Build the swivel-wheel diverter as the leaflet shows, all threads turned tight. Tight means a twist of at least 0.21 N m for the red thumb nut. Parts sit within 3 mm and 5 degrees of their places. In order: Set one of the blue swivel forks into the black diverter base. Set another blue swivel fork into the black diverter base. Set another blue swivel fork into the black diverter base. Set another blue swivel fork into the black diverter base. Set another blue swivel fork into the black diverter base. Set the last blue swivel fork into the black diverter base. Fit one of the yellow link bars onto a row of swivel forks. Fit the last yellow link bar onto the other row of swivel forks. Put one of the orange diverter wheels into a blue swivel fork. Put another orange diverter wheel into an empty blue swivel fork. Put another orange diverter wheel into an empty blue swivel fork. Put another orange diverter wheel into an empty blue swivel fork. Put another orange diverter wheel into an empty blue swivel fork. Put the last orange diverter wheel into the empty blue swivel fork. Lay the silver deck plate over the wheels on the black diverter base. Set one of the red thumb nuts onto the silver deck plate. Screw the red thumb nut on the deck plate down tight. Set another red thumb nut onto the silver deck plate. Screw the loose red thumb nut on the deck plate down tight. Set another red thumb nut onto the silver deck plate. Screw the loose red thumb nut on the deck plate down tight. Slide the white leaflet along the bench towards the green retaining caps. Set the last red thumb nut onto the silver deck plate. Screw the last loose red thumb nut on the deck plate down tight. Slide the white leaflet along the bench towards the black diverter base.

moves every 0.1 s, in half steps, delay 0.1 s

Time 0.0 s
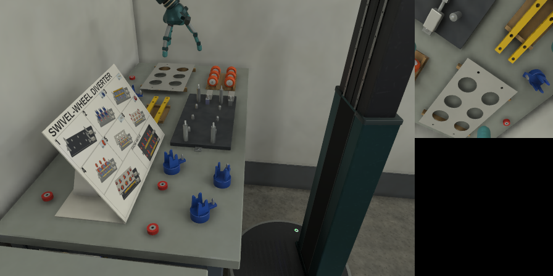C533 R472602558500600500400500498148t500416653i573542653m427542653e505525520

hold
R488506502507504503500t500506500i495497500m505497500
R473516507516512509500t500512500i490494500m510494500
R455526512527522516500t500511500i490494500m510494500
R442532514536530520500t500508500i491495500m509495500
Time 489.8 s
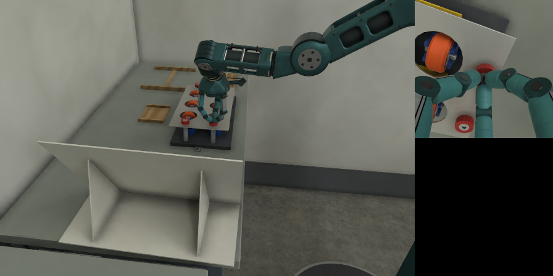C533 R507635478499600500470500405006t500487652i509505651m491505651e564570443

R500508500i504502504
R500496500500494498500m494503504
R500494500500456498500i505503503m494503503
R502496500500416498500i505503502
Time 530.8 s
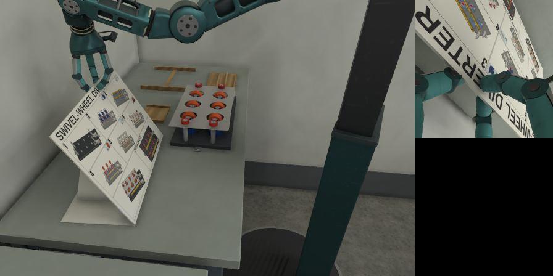C533 R424599458512598486538482409018t500476653i504502648m479512653e488554457

R499502518502514500500
R499502508
hold
hold
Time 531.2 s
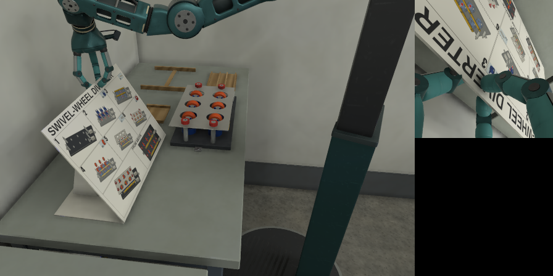C533 R424599461511598486530483406019t500476653i504503648m479512653e487552460

R500502500
hold
Rt500492499i506503501m495503499
Rt500494499i504503500
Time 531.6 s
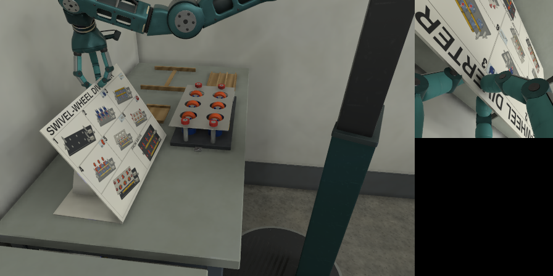C533 R424599462511598486530483406019t500475653i504503647m479512653e487552460

Rt500495498i504503500m494503500
R500502500t500490500i504503500m493504501
Rt500489501i506503501m493504501
R500500500498500500500i507504502m493504500
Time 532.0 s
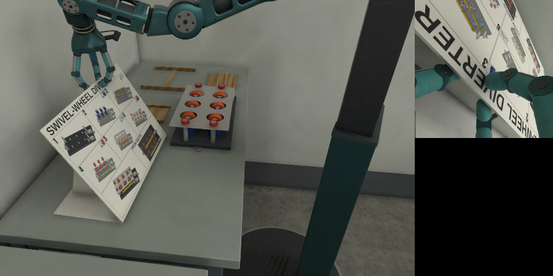C533 R424599462511598486530483406036t500464651i510506647m472516652e487553460

Rt500497501i508505503m494503500
Ri508505503
Ri508505502
Ri508504502
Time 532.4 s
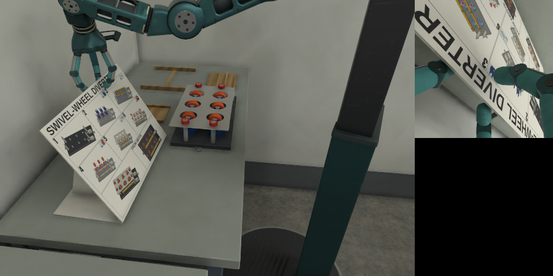C533 R424599462511598485530482406052t500459653i519511651m465520653e487553460

Ri507504501
Ri507504501
Ri507504501
R500496500i507504501
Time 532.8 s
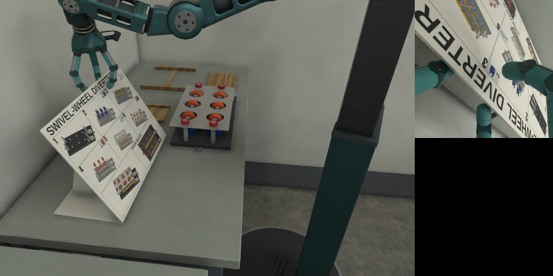C533 R424599461511598485530482406059t500459653i528516652m465520653e487553460

R496482501i506504500
R494462501
R496444499502498502500
R501438494503494504500
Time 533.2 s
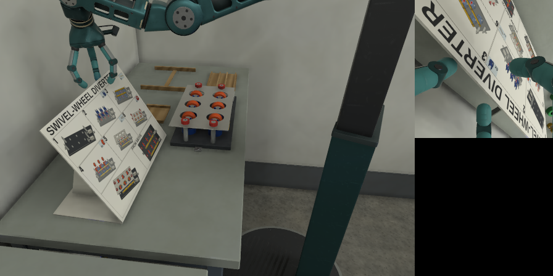C533 R423594462511598485530482406064t500459653i535520653m465520653e486550460

R515454483506482509500
R532474476507472517500
R544490472510468521500
R546494474510468521500
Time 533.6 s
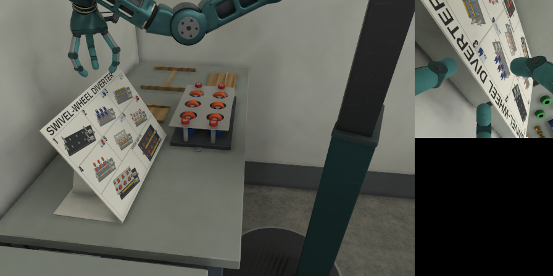C533 R427586458503599490544490411064t500459653i535520652m465520653e489556457

R546496474509466519500
R548498472509466515500
R553504467508464511500
R558508462507462505500
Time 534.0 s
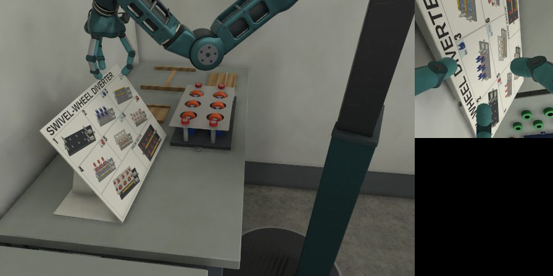C533 R437585452492600497565503424064t500459653i535520652m465520653e499571453

R562512461507462503500
R562514461505462503500
R562514461505460503500
R562512461507460503500
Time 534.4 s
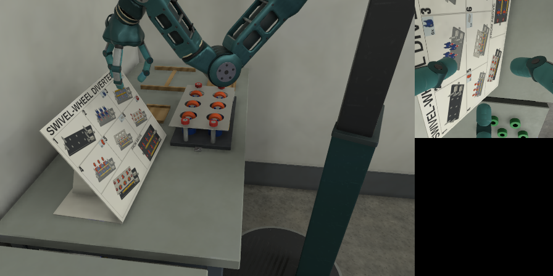C533 R449587444489599499584509446064t500459653i535520652m465520653e510581450

R559512464507462503500
R555514464504466501500
R544510472504472501500
R531508480502480502500
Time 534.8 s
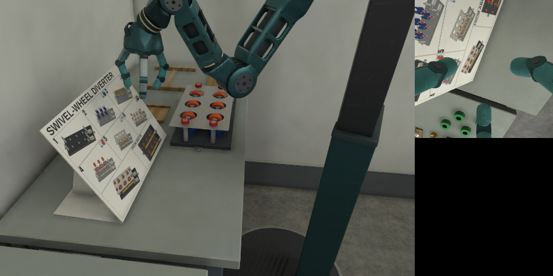C533 R462590436487599500595513470064t500459653i535520652m465520653e520588448

R514504489500490500500
hold
hold
hold
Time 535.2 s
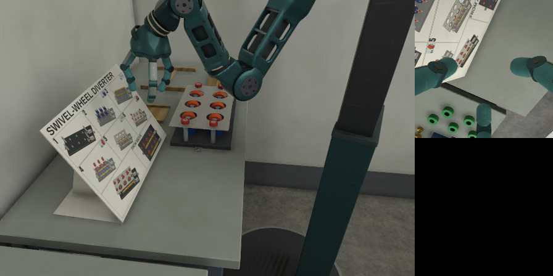C533 R464591434486599499596513477064t500459653i535520652m465520653e524590448

hold
hold
hold
hold
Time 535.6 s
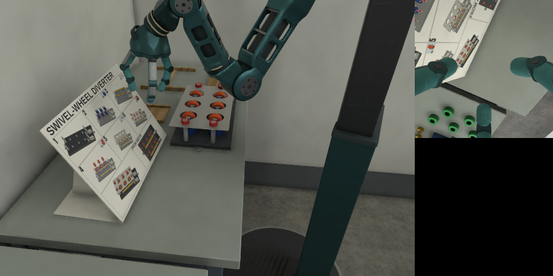C533 R464591434486599499596513477064t500459653i535520652m465520653e524590448

hold
hold
hold
hold
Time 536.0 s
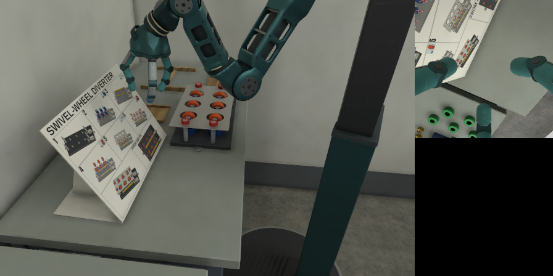C533 R464591434486599499596513476064t500459653i535520652m465520653e524590448

done
